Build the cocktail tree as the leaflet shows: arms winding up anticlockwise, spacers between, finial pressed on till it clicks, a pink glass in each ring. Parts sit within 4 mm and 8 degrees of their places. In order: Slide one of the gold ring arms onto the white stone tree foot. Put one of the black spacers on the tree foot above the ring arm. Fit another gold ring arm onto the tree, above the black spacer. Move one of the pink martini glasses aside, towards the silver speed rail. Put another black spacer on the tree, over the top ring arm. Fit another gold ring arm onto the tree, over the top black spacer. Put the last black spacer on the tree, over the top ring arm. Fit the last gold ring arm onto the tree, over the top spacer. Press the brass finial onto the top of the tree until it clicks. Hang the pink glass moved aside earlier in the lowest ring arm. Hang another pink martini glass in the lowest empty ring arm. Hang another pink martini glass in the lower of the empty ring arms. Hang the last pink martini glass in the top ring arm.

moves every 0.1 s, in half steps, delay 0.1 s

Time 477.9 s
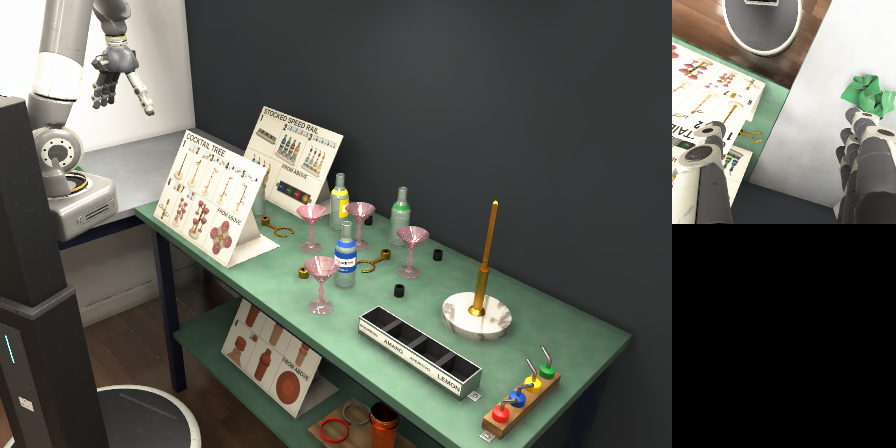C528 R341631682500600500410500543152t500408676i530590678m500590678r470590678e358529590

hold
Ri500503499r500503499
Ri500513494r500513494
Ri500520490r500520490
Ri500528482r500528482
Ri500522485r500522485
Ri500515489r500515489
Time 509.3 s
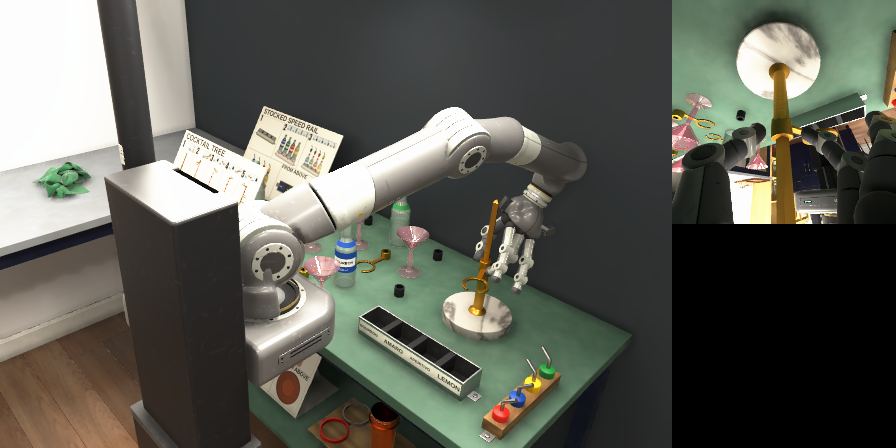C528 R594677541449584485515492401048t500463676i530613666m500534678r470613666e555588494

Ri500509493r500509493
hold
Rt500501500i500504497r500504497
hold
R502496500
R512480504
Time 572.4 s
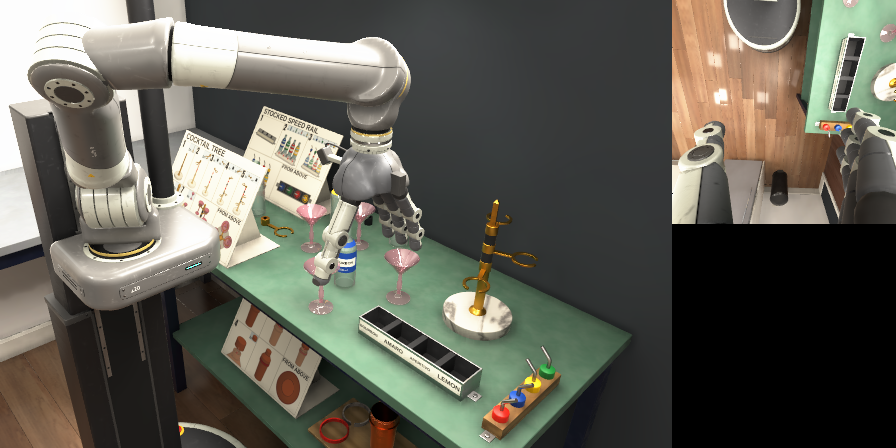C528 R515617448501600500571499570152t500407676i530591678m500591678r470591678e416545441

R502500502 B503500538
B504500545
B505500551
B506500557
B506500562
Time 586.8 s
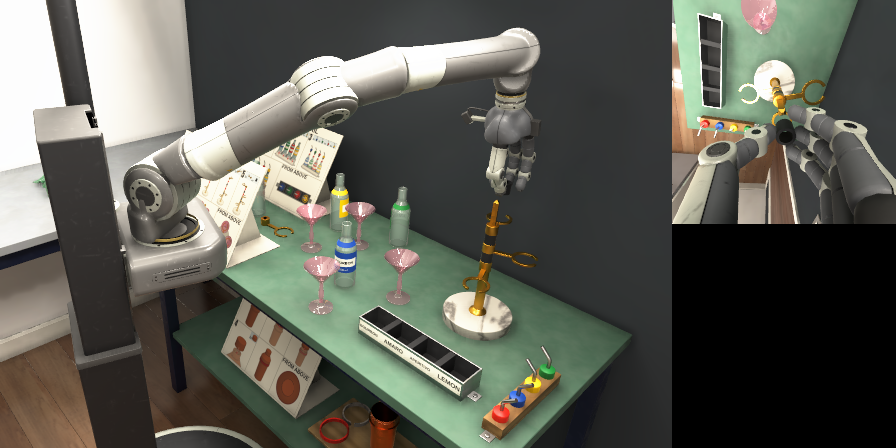C528 R595625539512599506559488580022t500478676i530514677m500523679r470515677e496568499

Rm500493498
Rt500507498i500499500m500491498r500499500
Rt500512496i500497499m500489497r500497499
Rt500513495i500496499m500488496r500496499
Rt500511496
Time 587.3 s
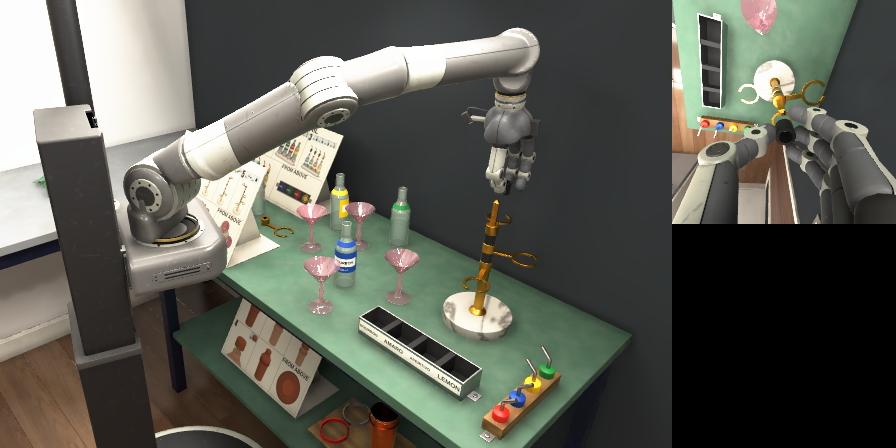C528 R595625540512599506559488580021t500479676i530513677m500523679r470513677e496568499

R498502503499502502500t500508497i500499500m500489497r500499500
R493508507t500506498i500501500m500489497r500501500
R489514510496500502500t500505499i500502501m500490497
R491516506t500504499r500502501
R495518504i500502501
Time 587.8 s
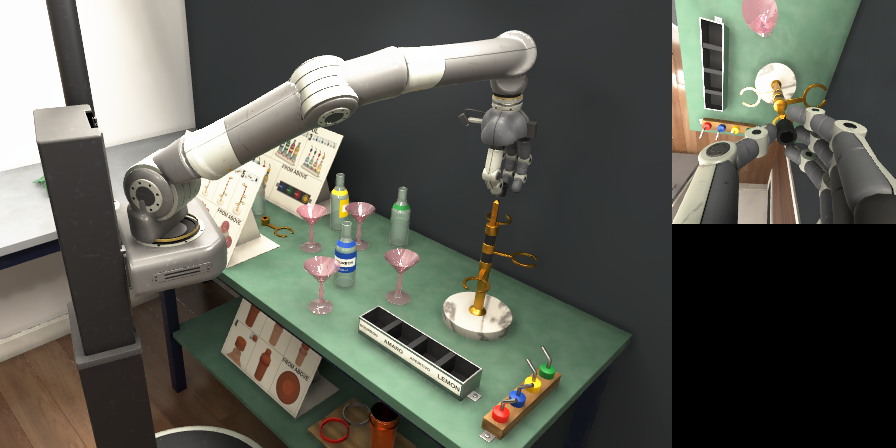C528 R594628541510599504560491579021t500479676i530513677m500524679r470513677e496568499

R498520499
R498520499t500503499i500502500m500491497r500501500
R499520502m500492498r500502500
R501522503
R500526500m500491497r500501500e506514490
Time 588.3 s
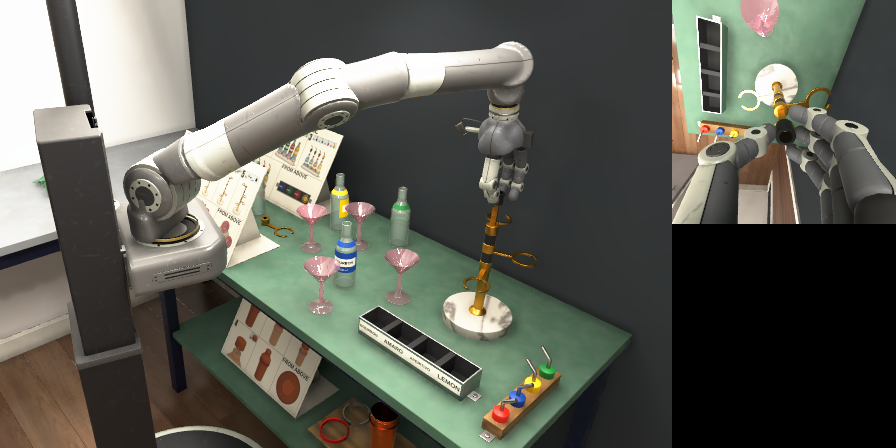C528 R593633541510599504560491579022t500478676i530515677m500523679r470515677e496568498

R501532498t500507498i500499500m500489497r500498500
R501542498t500509497i500498499r500497499
R500546500i500497499
R500542500
R500530500t500504498i500500501m500495498r500500501
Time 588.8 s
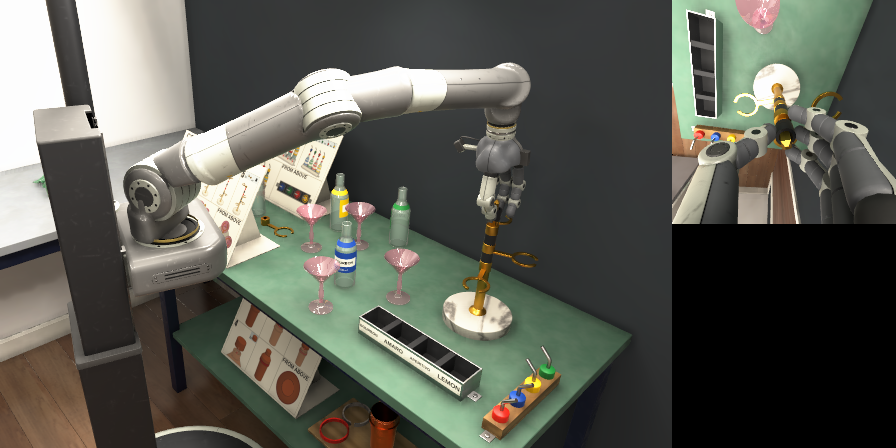C528 R593644541510599504560491579021t500478676i530513677m500523679r470513677e498572495

R500512500t500499500i500502501m500499500r500501501
Rt500498500i500503500m500501500r500503500
Rt500497500i500504500m500503500r500504500
Rt500496500i500505500m500504500r500505500
Rt500492500i500511501m500507500r500510501
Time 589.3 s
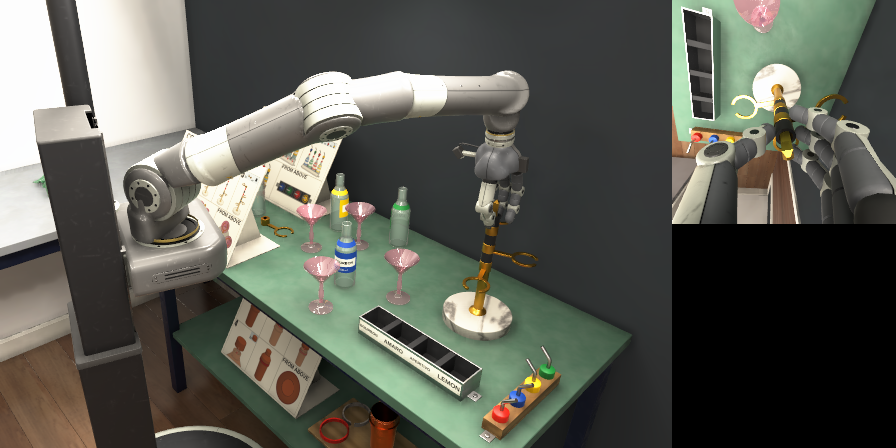C528 R593646541510599504560491579027t500475676i530517677m500526679r470517677e498573494

Rt500490500i500514501m500507499r500514501
Rt500492500m500504499
Ri500507500
Rt500499500
hold
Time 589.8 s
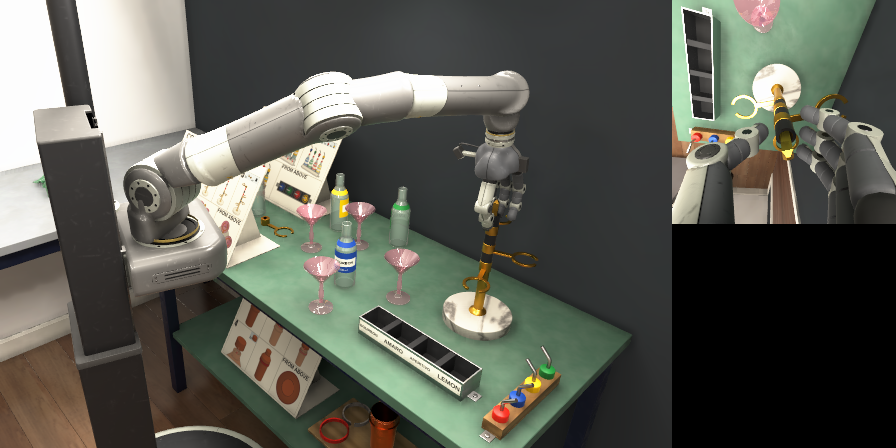C528 R593646541510599504560491579042t500466676i530531678m500531679r470531678e498573494

Ri500501500r500501500
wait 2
R483486513
R465472525
R455458533500498500500e480468494
R451452537500496500500
R448450541500494500500
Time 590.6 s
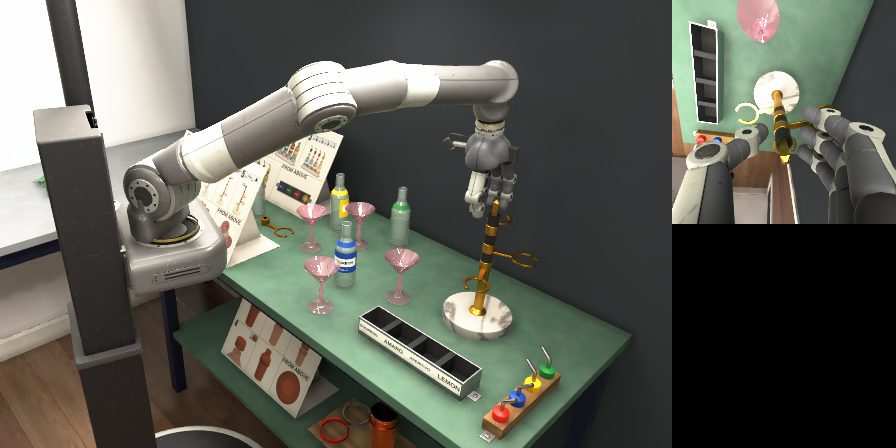C528 R587641546510599504560490580042t500466676i530531678m500532679r470531678e495568493

R446446542501490503500
R452448536501488503500
R467460526500488500500
R483478513
hold
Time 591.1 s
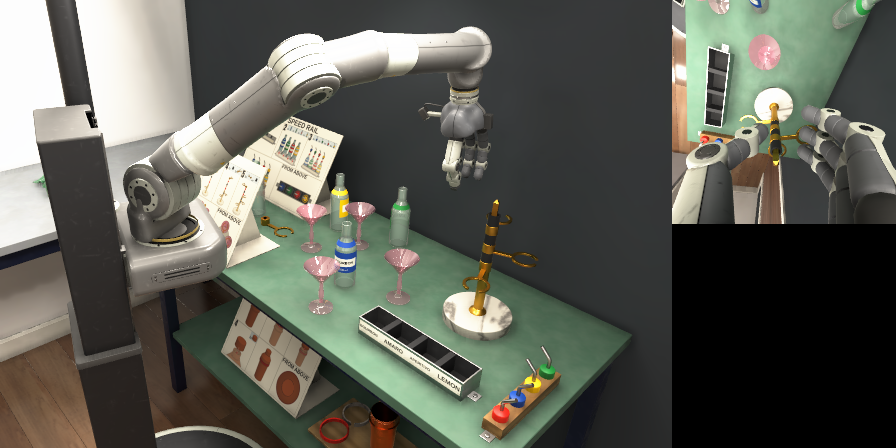C528 R574627556510599505552490585042t500466676i530531678m500532679r470531678e487558494

hold
hold
Rt500499500i500501500r500501500
Rt500491503i500513503m500508502r500513503
Rt500472506i500540504m500527505r500539504
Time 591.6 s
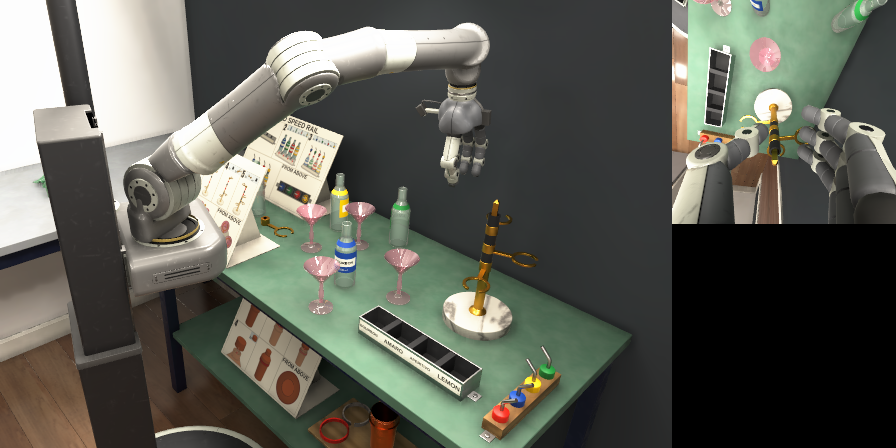C528 R573626556510599505551490585042t500466676i530531678m500532679r470532678e487557494

Rt500454503i500575490m500547502r500571492
Rt500450497i500570484m500548498r500575479
Ri500553476m500535494r500555475
hold
Rt500490497i500512490r500512491
